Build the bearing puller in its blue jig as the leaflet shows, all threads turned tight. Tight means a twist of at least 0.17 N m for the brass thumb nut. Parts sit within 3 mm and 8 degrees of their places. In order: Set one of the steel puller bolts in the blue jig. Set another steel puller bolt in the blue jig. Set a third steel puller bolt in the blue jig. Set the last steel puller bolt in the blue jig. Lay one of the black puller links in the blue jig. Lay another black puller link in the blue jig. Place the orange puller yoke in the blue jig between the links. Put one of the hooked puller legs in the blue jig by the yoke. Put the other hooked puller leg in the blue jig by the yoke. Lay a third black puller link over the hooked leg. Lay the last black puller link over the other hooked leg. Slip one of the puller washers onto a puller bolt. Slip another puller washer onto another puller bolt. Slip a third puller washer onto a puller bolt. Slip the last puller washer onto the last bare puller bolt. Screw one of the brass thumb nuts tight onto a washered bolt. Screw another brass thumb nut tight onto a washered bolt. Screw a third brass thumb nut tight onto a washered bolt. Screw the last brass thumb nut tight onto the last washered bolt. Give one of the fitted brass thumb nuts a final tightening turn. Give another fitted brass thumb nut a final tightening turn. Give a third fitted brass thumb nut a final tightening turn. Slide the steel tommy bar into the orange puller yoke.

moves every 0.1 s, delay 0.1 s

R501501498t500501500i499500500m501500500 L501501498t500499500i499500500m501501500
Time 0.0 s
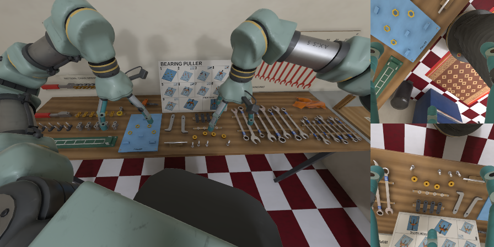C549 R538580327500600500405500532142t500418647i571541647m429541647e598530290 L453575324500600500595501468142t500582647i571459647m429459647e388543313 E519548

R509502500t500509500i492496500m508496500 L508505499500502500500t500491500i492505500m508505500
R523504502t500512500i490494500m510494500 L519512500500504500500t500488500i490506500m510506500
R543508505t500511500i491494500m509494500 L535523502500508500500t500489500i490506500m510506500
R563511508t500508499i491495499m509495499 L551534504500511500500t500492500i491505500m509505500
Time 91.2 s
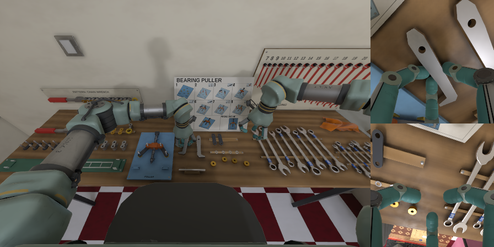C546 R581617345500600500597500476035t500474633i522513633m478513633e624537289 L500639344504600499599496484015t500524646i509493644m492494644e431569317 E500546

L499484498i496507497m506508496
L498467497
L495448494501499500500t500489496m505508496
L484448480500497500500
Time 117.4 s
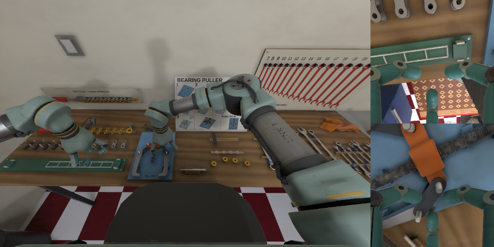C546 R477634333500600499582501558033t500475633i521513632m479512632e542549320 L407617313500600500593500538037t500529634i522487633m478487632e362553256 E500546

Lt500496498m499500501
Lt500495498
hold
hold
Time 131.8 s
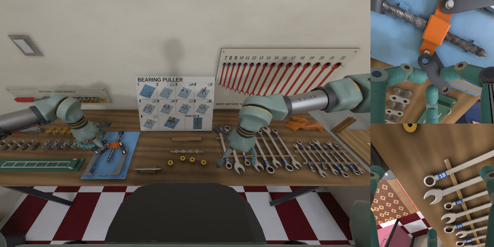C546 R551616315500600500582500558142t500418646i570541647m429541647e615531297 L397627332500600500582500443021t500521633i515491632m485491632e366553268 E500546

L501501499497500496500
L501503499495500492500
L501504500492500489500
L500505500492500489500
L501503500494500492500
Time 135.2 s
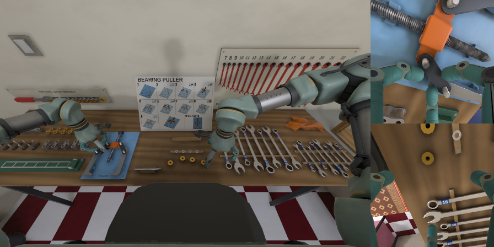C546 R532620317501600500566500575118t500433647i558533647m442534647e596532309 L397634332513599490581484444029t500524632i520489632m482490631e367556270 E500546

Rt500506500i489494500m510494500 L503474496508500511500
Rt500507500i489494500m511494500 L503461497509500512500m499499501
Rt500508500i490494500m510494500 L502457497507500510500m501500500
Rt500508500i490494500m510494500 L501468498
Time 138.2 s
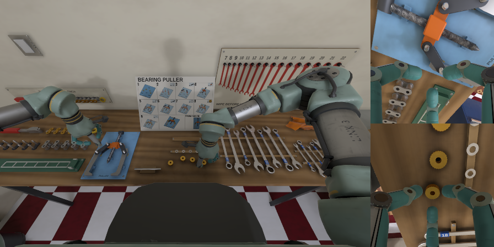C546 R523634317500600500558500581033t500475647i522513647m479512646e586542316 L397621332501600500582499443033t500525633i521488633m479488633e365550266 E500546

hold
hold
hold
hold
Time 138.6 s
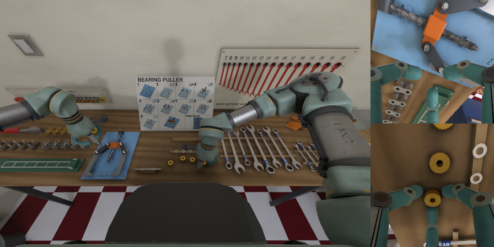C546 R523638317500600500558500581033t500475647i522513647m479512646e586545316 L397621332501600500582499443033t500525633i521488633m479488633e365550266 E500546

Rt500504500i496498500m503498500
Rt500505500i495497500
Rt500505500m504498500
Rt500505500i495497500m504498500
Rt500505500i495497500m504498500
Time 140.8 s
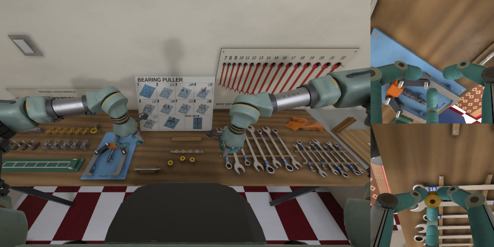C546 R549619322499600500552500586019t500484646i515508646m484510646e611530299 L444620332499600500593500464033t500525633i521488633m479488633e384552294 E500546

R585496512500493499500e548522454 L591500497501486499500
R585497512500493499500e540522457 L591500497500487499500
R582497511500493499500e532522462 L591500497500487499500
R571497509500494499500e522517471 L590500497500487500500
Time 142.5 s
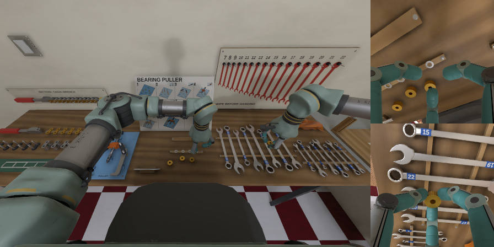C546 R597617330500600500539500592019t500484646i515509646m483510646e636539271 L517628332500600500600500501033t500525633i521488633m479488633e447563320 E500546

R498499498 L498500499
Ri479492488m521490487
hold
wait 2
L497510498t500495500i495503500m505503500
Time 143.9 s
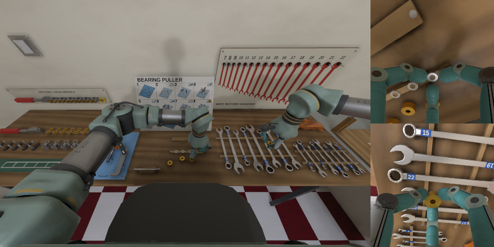C546 R597617330500600500539500592019t500484646i515509646m484510646e636539271 L516640332500600499600500501019t500520631i515492631m485492631e446572318 E500546

hold
Lm499499500
hold
Lt500496500i496502500m504502500
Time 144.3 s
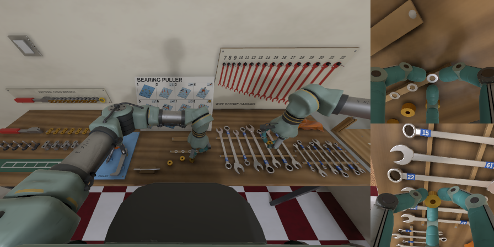C546 R597617330500600500539500592019t500484646i515509646m484510646e636539271 L516640332500600500600500501021t500519632i516491633m484491633e446572318 E500546

Lt500495500
Lt500495500i495502500
Lt500496500i495502500m505503500
Lt500496500i498501500m505503500
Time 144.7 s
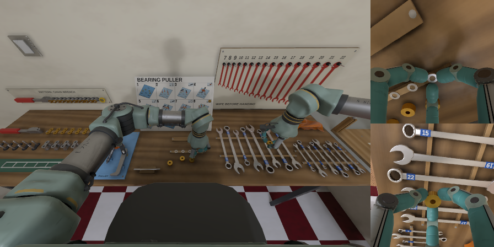C546 R597617330500600500539500592019t500484646i515509646m484510646e636539271 L516640332500600500600500501013t500515632i513493633m487493633e446572318 E500546

Lt500496500i500500499m501500499
Lt500496500
Lt500496500
Lt500496500
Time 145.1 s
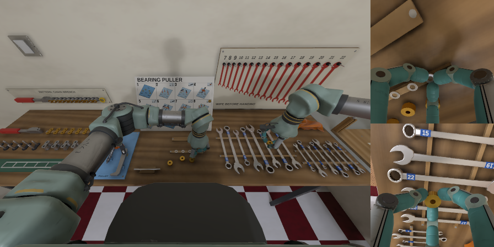C546 R597617330500600500539500592019t500484646i515509646m484510646e636539271 L516640332500600500600500501010t500510632i513493633m488494633e446572318 E500546

Lt500498500
Rt499513494i479493489m522490488 Lt500499499i497502498m504502498
Lt500498498i494503497m506504497
Lt500499498i496502497m504503497
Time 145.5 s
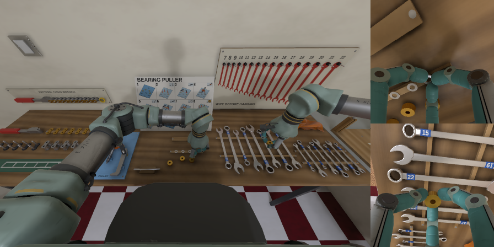C546 R597617330500600500539500592019t500484646i515509646m484510646e636539271 L516640332500600500600500501009t500507633i513492633m488493633e446572318 E500546

L499499498i496501498m504502498
L499497498
L499494498
Rt499512494i480490489m522489487 L499489498
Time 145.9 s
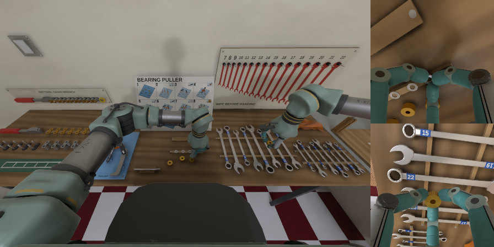C546 R597617330500600500539500592019t500484646i513511646m484510646e636539271 L516640332500600500600500501008t500508632i513493633m488494633e446572318 E500546

Rt499507497i487492494m517494492 L499476498
Rt499507497 L497463499500499500500
Rt499507497i487491493m518494491 L484452500500496500500
Rt499508496m518493491 L466450500500492500500
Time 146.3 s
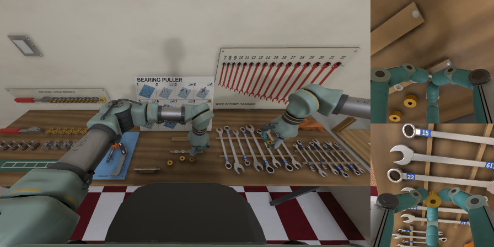C546 R597617330500600500539500592019t500484646i514511647m484510646e636539271 L516634332500600500600500502008t500508632i513493633m488494633e446568319 E500546

L443463502500487500500
L424479503500483500500
L413492503499480500500e424502484
L408498503499479500500
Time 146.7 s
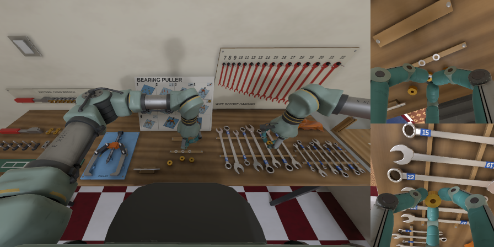C546 R597617330500600500539500592019t500484646i515510647m484511646e636539271 L502621333500600500599500513008t500508632i513493633m488494633e432559319 E500546

L407500503499479500500
L407500504500479500500
L408500504500479501500
L408501503500479501500
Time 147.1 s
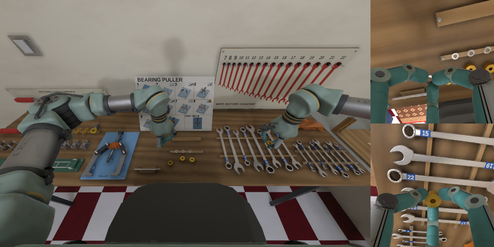C546 R597616330500600500539500592019t500484646i515510647m484511646e637539271 L473620334501600500594499535008t500508632i513493633m488494633e406560310 E500546

L407501503500479501500
L407501503500479500500
L408503504500479500500
L412506504500480500500
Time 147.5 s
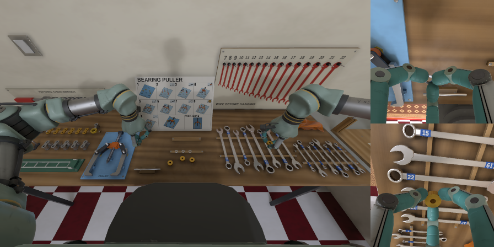C546 R597617330500600500539500592019t500484646i515510647m484511646e637539271 L445620336501600500583500555008t500508632i513493633m488494633e385558295 E500546

L431516502500484501500
R500500498 L454524501500489501500
L476522499
L490514499
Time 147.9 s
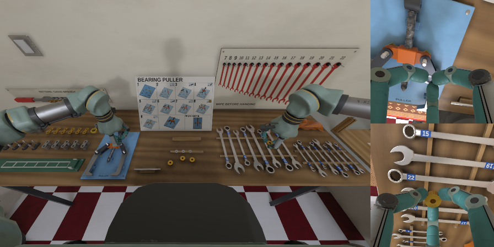C546 R597616330500600500539500592019t500484646i515510647m484511646e637539271 L422624337501600500571500570008t500508632i513493633m488494633e374559282 E500546

L497506499
hold
hold
hold
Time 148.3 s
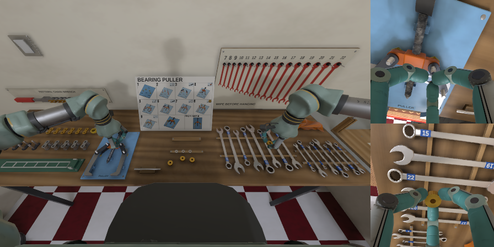C546 R597617330500600500539500592019t500484646i515510647m484511646e637539271 L419627337500600500570500572008t500508632i513493633m488494633e373561281 E500546

hold
hold
L501500499
hold
Rt499508496i485491492m516492492 L501500499
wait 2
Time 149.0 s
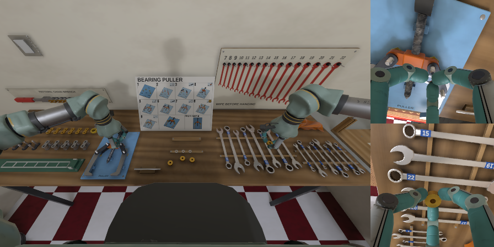C546 R597616330500600500539500592019t500483646i515510647m484510646e637539271 L419627337500600500570500571008t500508632i513493633m488494633e373561281 E500546

L502503500
L504505502
L504506502499500500500
Rt499510496 L503504501
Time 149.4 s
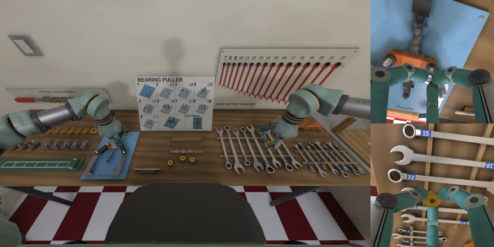C546 R597616330500600500539500592019t500483646i515509647m484510646e637539271 L420628338500600500570500571008t500508632i513493633m488494633e374561282 E500546

hold
Rt499510495i484492491m517492491
Rt499511495
Rt499511494i483492490m517491490
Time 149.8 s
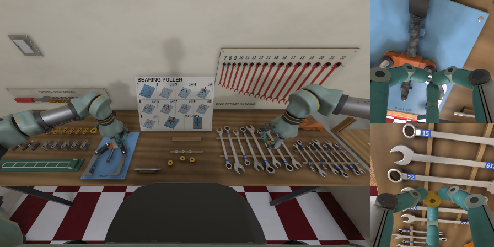C546 R597617330500600500539500592019t500483646i515509647m484510646e637539271 L420629338500600499570501571008t500508632i513493633m488494633e374562283 E500546

Rt499511495i483491490m518491490
Rt499512495i482491490 L499501498
Rt499512495 L499502498
Rt499512494 L499504498
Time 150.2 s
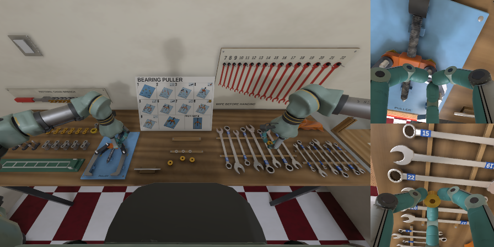C546 R597617330500600500539500592019t500483646i514509646m484510646e637539271 L420629338500600499570501571008t500508632i513493633m488494633e374562283 E500546

Rt499512494 L499506498
hold
hold
hold
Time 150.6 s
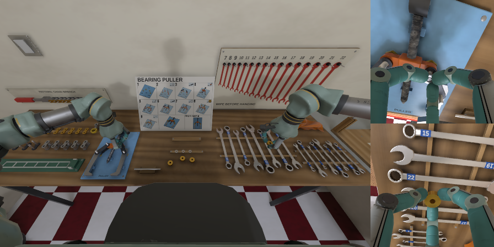C546 R597616330500600500539500592019t500483646i514509646m484510646e637539271 L420630338500600499570501571008t500508632i513493633m488494633e374562282 E500546

hold
L500504499
L500507499
L500508499
L500508498
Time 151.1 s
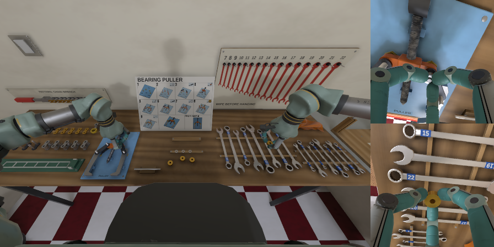C546 R597617330500600500539500592019t500483646i514509646m484510646e637539271 L420631338500600499570501571008t500508632i513493633m488494633e374563282 E500546

L500506498
hold
hold
Rt499512494i483490490
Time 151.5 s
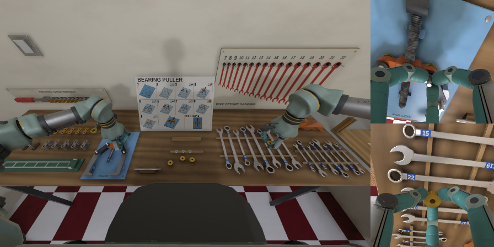C546 R597617330500600500539500592019t500483646i514509646m484510646e637539271 L420633338500600499570501571008t500508632i513493633m488494633e375564282 E500546

Rt499512494 Lt500499499m505501497
Rt499512494
Rt499512494 Li497501499m504501498
Rt499512494i483490490 Lt500499500i499500500m501500500
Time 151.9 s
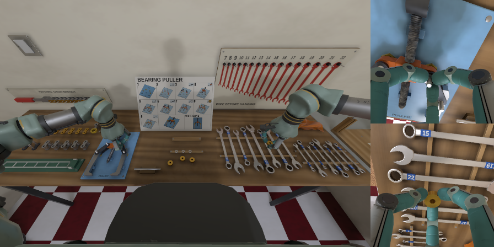C546 R597617330500600500539500592019t500483646i514509646m484510646e637539271 L420633338500600499570501571008t500508632i513493633m488494633e375564282 E500546

Rt499512494 Lt500501500i501500500m499500500
Rt499512494 Lt500502500i502499500m498499500
Rt499512494 Lt500504500i503498500m496498500
Rt499512494 Lt500507500i504497500
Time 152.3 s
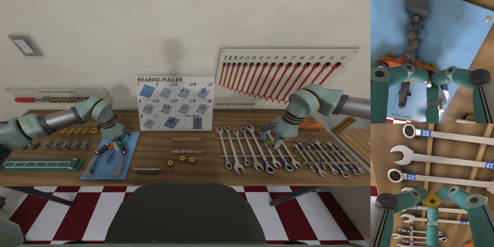C546 R597617330500600500539500592019t500483646i515509646m484510646e637539271 L420633338500600499570501571010t500509632i514493633m487493633e375564282 E500546

Rt499512494m519490489 Lt500507500i503498500m498499500
Rt499512494
Rt499512494 Lt500502500
Rt499512494 L500500499
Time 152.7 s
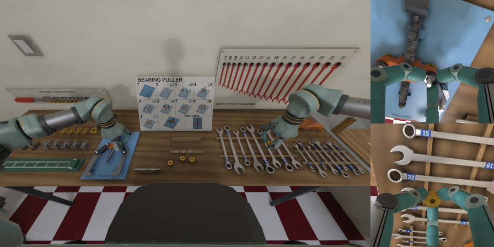C546 R597617330500600500539500592019t500483646i515509646m484510646e637539271 L420633338500600499570501571019t500516632i517491632m484492633e375564283 E500546

Rt499512494 L500498499
Rt499513494i483490490 L500487498i501499501
Rt499513494 L503474498501500500500i500500501
Rt499513494 L519464496502498500500i498501500m501500500
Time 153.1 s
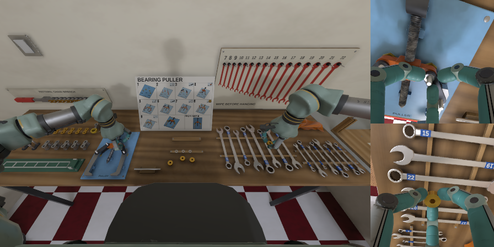C546 R597617330500600500539500592019t500483646i515509646m484510646e637539271 L420632338500600499570501571020t500517632i517491633m484492633e375563282 E500546

Rt499512494 L540463494501496500500i497501500
Rt499512494 L563472492500493500500
Rt499513494 L579484490500491500500
Rt499513494 L589494489500490500500e555513552
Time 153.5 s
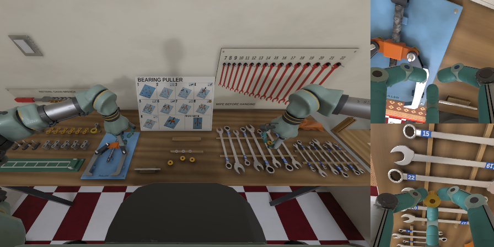C546 R597616330500600500539500592019t500483646i515509646m484510646e637539271 L432621337500600500567500575018t500517632i515491633m485492633e377559287 E500546

Rt499513494 L592498488500490500500
Rt499513494 L593500488500490500500
Rt499513494 L593501488500490500500
Rt499513494 L592503488500490499500
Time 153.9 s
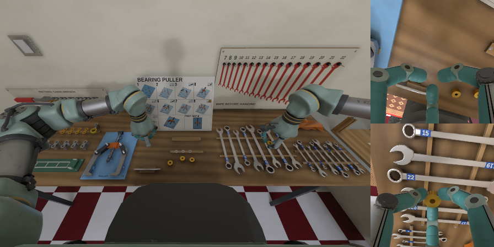C546 R597617330500600500539500592019t500483646i515509646m484510646e637539271 L461620334500600500558500581018t500517632i515491633m485492633e393562302 E500546

Rt499513494 L588508489500490499500
Rt499513494 L567519490500492499500
Rt499513494 L544528493
Rt499513494 L521525495
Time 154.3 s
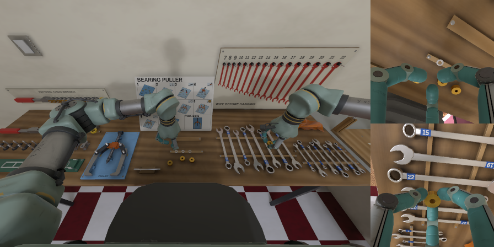C546 R597617330500600500539500592019t500483646i515509646m484510646e636539271 L486623332500600500550500587018t500517632i515491633m485492633e416566314 E500546

Rt499513494 L507516497
Rt499513494
Rt499513494
Rt499513494
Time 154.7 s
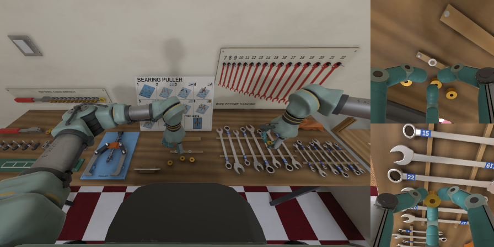C546 R597616330500600500539500592019t500483646i515509646m484510646e637539271 L490629331500600500549500587018t500517632i515491633m485492633e421571314 E500546

Rt499513494
Rt499513494
Rt499513494
Rt499513494
Rt498513494 L498500498
Rt498513494
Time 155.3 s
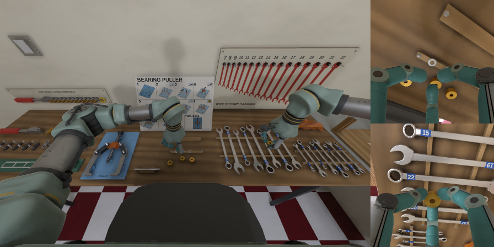C546 R597617330500600500539500592019t500483646i515509646m484510646e637539271 L490629331500600500549500587018t500517632i515491633m485492633e421571314 E500546

Rt498513494
Rt498513494
Rt498513494 L499500499
Rt498513494
Rt498513494
Rt498513494 L499506499t500502500i502499500m498499500
Rt498513494 L499516499
Rt498513494 L499525499e505522496
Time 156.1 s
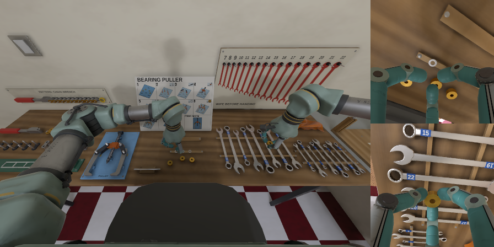C546 R597617330500600500539500592019t500483646i515509646m484510646e637539271 L490629331500600500549500587018t500517632i515491633m485492633e420571314 E500546

Rt498513494 L499530500
Rt498513494 L500527499
Rt498513494 L500520499
Rt498513494m519490489 L500513498
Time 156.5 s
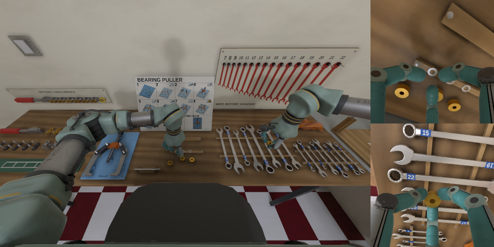C546 R597617330500600500539500592019t500483646i515509646m484510646e637539271 L490637332500600500549500587022t500519632i516490633m483491633e421577313 E500546

Rt498513494 L499506499
Rt498513494
Rt498513493
Rt498513493
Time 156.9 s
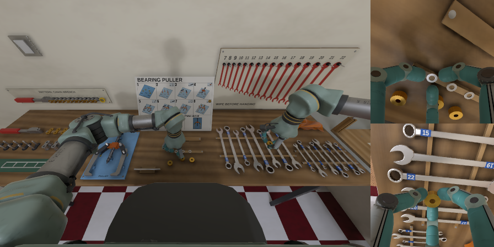C546 R597617330500600500539500592019t500483646i515509646m484510646e637539271 L490640332500600500549500587022t500519632i516490633m483491633e421579312 E500546

Rt498513494
Rt498513494i484489490
Rt498513494 Lt500495500i496503500m505502500
Rt498513494
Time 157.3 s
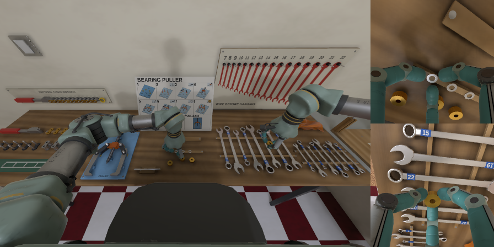C546 R597617330500600500539500592019t500483646i515509646m484510646e636539271 L490640332500600500549500587022t500519632i516491633m483491633e421579312 E500546

Rt498513494 Lt500495500i495503500m505502500
Rt498513494i483491491m519489489 Lt500496500i495502500m505503500
Rt498513493i483491490 Lt500496500i495502500m500501500
Rt498514493i482491490m520488488 Lt500496500i495502500
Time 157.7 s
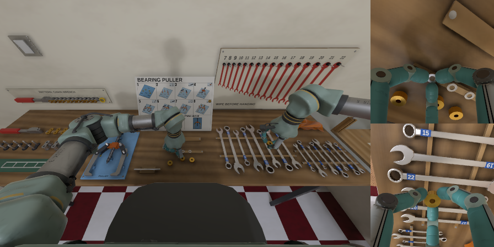C546 R597617330500600500539500592019t500483646i515508646m485510646e637539271 L490640332500600500549500587011t500513632i512494633m488492633e421579312 E500546

Rt498514493 Lt500500499i498501499m503502498
Rt498514493i481491489 Lt500498498i497502497m506504496
Rt498514493m521488487 Lt500498497i497503496m508504495
Rt498514493 L499499498i498501498m505503497
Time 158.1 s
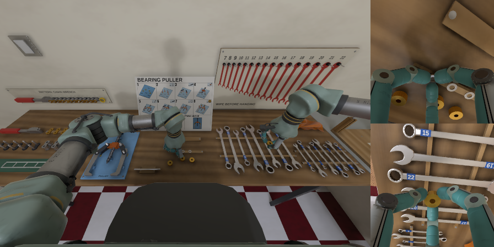C546 R597617330500600500539500592019t500483646i515508646m484510646e637539271 L490640332500600500549500587009t500512633i510494633m487493634e421579312 E500546

Rt498514493 L499496499t500498498m505503497
Rt498514493 L499493499
Rt498514493 L499485499
Rt498514493m520488488 L499474498
